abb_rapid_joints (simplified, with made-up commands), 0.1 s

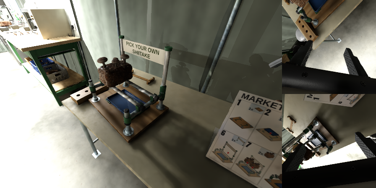R joints 84 121 -43 130 123 -87 -72, 252 -387 381, 49 17 -85, -87 3 -49, 110. L joints 109 68 -81 92 -70 85 -85, 488 314 385, 38 -40 -84, -82 28 -50, 70. Torso joints 369. Base. Camera 124 -20 517, 78 -18 -60, -23 -97 0
T_ROB_R: MoveAbsJ [84.1,121.1,-43.0,129.7,122.6,-87.4,-72.4], v10, fine, tool0;
T_ROB_R: g_MoveTo 110.0;
T_ROB_L: MoveAbsJ [109.1,68.4,-80.8,91.8,-70.4,85.0,-84.6], v10, fine, tool0;
T_ROB_L: g_MoveTo 70.1;
Set_torso [369.2];
Set_base [0.0,0.0,0.0];

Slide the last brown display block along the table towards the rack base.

T_ROB_R: MoveAbsJ [91.9,126.1,-50.6,122.5,120.2,-86.0,-92.3], v400, fine, tool0;
T_ROB_L: MoveAbsJ [109.1,68.3,-80.8,91.8,-70.4,85.0,-84.6], v10, fine, tool0;
Set_base [-0.1,-0.1,0.0];
